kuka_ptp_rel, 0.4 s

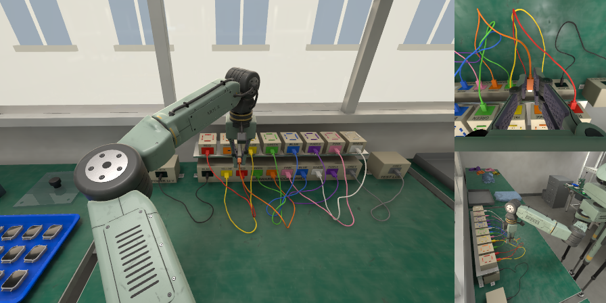R joints -54 106 80 81 -103 -99 -42, 791 120 180, 6 1 -100, -23 97 -1, 12. Torso joints 596. Base. Camera 242 22 567, 82 21 -54, 25 -97 0

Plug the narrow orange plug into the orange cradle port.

PTP_REL {A1 4.68, A2 -0.96, A3 3.69, A4 -13.06, A5 2.26, A6 0.86, A7 7.19}
GRIP(0.0)
